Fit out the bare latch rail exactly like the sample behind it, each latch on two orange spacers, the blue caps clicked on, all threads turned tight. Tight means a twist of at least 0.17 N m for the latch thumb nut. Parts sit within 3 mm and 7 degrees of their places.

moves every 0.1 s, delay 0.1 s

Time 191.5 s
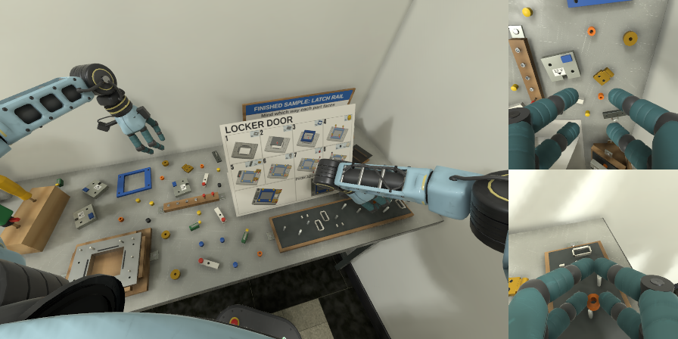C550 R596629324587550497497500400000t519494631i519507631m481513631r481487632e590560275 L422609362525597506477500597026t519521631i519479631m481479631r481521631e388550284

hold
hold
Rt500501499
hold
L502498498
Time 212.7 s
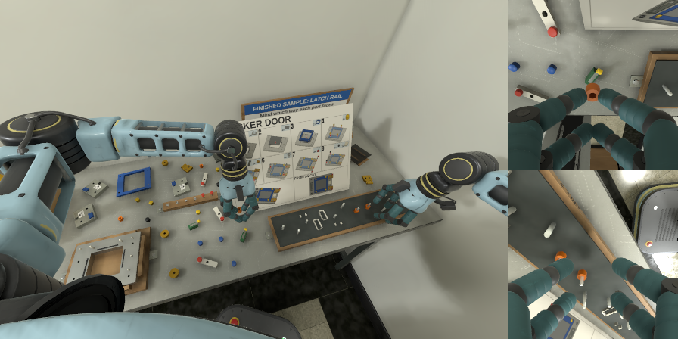C550 R594629314475597508469500405033t519475631i519525631m481525631r481475631e622563235 L494622308505597475597501525008t519512632i519487632m481494630r481506630e416558308

L574525486
L557531490
L537532494
L519524497
hold
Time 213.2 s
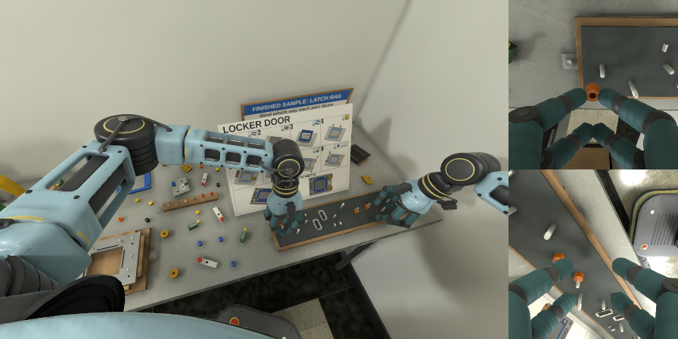C550 R594630313475597507472500404033t519475631i519525631m481525631r481475631e621563234 L520632303505597474597501525008t519512632i519487631m481494630r481506630e442564313

hold
Lt500495498i500507497m500503499r500497499
Lt500496498m500502499r500498499
hold
hold
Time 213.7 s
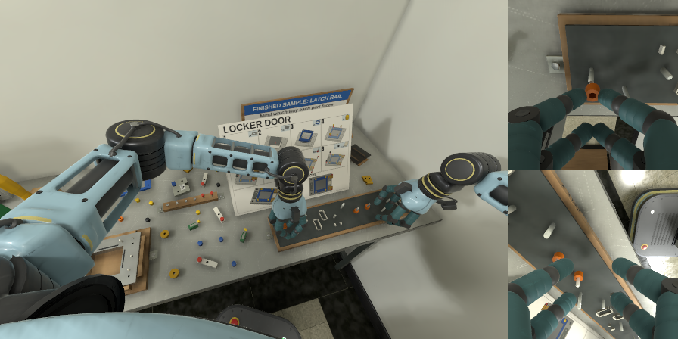C550 R594629313475597507472500404033t519475631i519525631m481525631r481475631e622563234 L523635302506597475597500525009t519511631i519486632m481493630r481507630e445566312

hold
R498499499 L497500500
R497499499
hold
hold
hold
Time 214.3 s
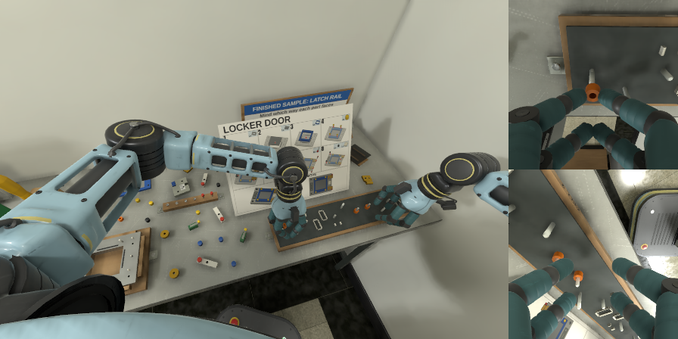C550 R594629313475597507472500404033t519475631i519525631m481525631r481475631e622563235 L523635303506597475597500525009t519512631i519487631m481493630r481507630e444566312

hold
L498500501
L497501502
L497503502
L498505501
L499506500
L499506499
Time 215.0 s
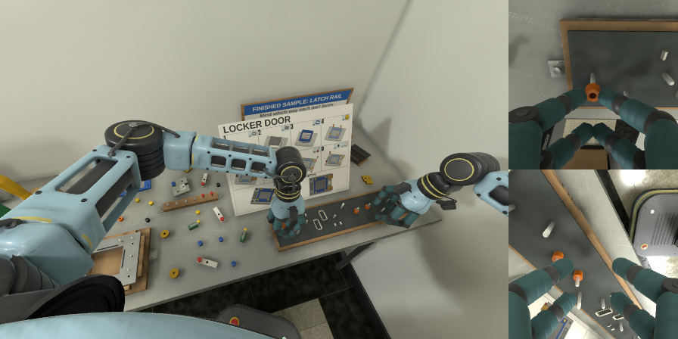C550 R593629313475597507472500404033t519475631i519525631m481525631r481475631e622563235 L522636303506597475597500525009t519512631i519487631m481493630r481507630e444566312

L499507499
L499507499
L498507499
L498507499
L498507499
